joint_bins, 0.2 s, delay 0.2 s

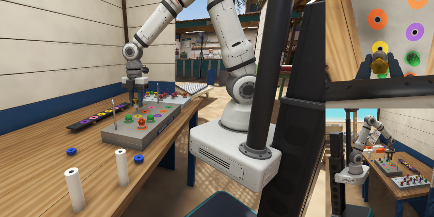R joints -44 17 117 0 46 -76, 380 310 108, 0 0 -100, -87 -50 0, 31. Torso joints 419. Base. Camera -263 633 314, 77 -56 -31, -59 -80 -2

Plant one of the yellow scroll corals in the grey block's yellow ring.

128 133 130 128 121 128 65 128 128 128 128
